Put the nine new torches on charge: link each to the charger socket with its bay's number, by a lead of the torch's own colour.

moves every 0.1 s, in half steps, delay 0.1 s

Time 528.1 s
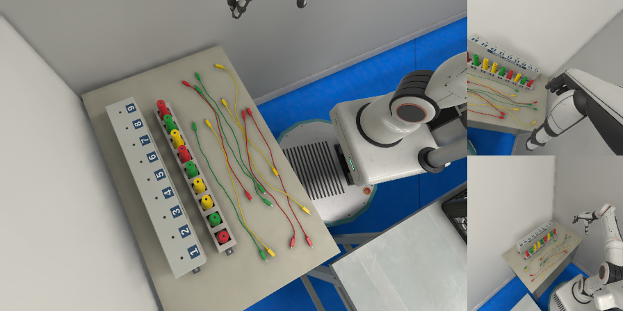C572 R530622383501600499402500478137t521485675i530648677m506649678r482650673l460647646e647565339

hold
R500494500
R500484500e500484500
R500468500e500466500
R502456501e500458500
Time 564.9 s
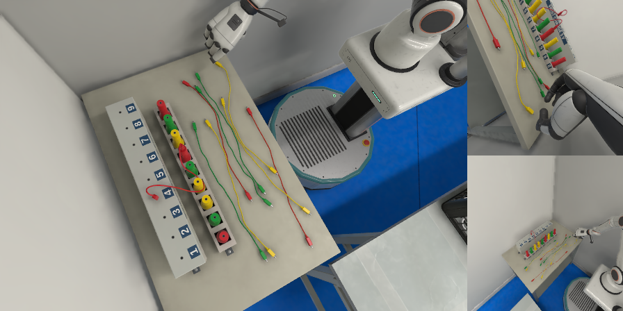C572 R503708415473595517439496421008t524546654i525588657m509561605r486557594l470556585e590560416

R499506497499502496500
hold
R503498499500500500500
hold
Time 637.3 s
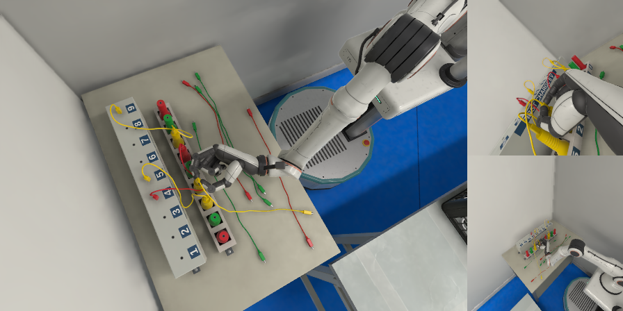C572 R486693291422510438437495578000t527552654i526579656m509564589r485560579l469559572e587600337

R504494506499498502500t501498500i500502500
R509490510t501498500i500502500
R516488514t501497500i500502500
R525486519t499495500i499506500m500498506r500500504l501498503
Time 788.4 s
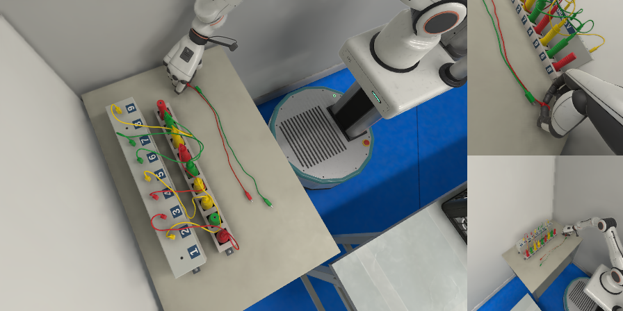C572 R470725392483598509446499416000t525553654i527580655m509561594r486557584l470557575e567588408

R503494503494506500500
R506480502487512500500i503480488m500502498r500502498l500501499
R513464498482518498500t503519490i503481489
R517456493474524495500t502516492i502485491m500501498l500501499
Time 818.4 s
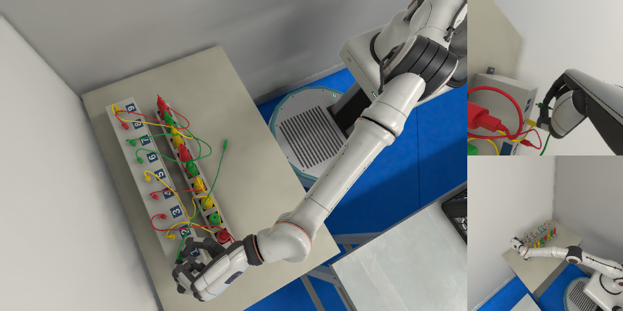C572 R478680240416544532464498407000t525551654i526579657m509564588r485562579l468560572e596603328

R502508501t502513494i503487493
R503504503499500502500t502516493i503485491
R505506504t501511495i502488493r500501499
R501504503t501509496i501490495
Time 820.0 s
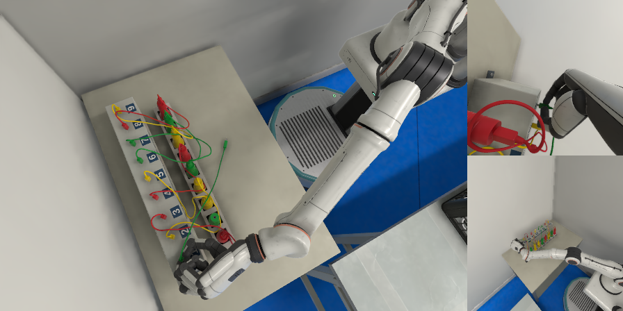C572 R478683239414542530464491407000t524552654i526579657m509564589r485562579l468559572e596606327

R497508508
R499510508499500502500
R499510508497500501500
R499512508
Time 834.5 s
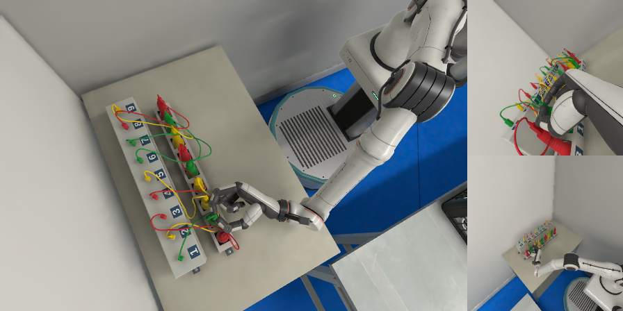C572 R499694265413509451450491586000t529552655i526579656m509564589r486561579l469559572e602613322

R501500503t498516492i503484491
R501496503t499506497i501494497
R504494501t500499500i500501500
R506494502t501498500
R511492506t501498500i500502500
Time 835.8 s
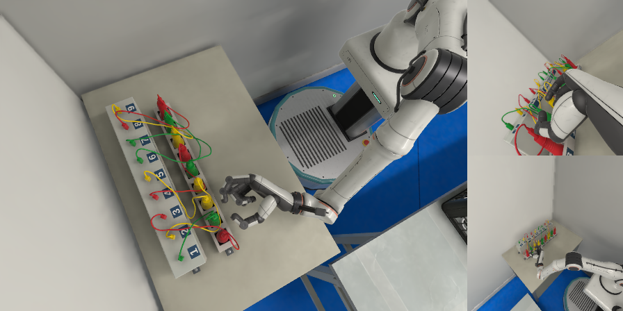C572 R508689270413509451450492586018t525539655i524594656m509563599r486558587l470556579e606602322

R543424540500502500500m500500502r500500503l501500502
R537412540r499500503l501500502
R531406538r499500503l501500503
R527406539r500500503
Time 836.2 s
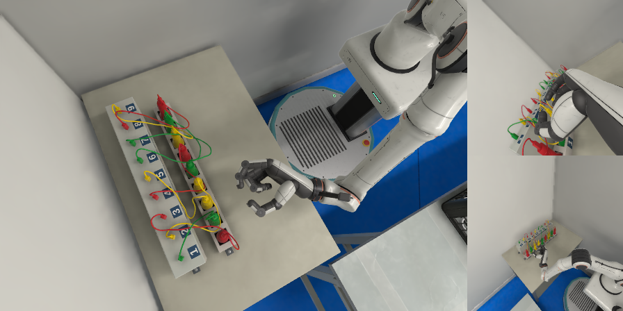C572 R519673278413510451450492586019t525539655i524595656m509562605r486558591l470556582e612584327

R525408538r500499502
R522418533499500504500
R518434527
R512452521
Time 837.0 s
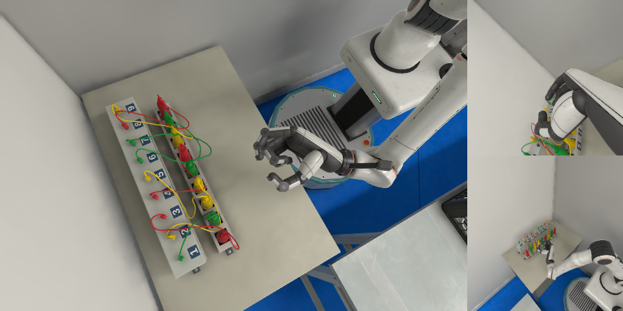C572 R526647288413509451450491586018t525539655i524595656m509562605r486557594l470556584e621562343

hold
hold
hold
hold
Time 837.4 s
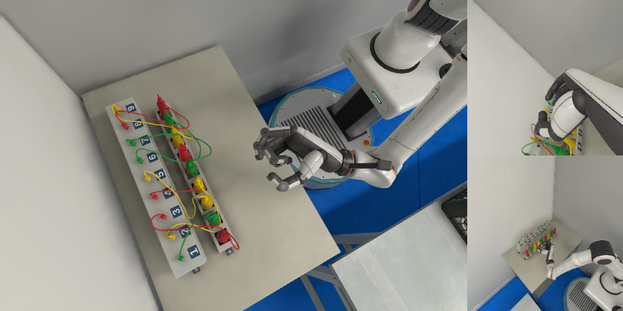C572 R526647289413509451451491587018t525539655i524595656m509562605r486557594l470556584e621562342

hold
hold
hold
hold
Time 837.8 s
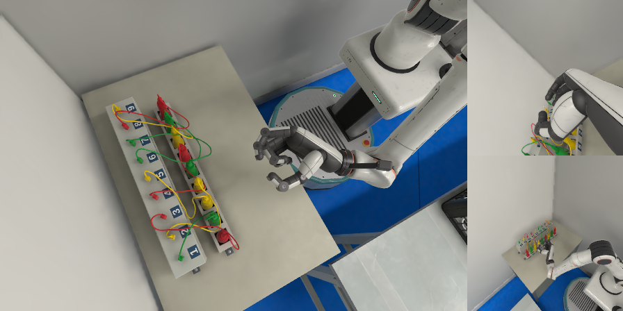C572 R526647288413509451451491587018t525539655i524595656m509562605r486557594l470556584e621562342

done
